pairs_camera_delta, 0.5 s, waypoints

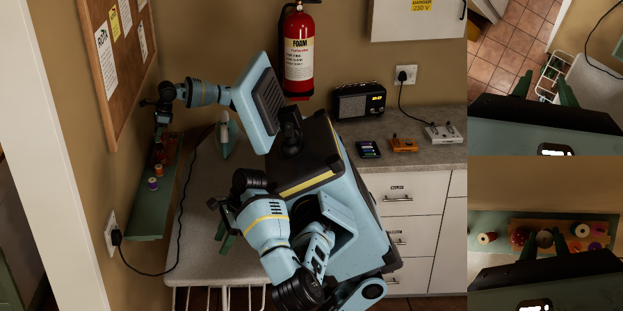R -321 -78 2096, -27 86 44, -23 -50 84, 29. L -34 243 1386, -36 84 40, -25 -50 83, 50. Base. Camera 2095, -6 -85 -52

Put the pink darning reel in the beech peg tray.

R: position x=-6 y=-59 z=+103 rotation rx=+0.9 ry=+10.3 rz=+6.8 grip=-29 | L: position x=+0 y=+0 z=+0 rotation rx=+0.1 ry=+0.0 rz=+0.0 | base forward=+0 left=+0 turn_left=+0.0
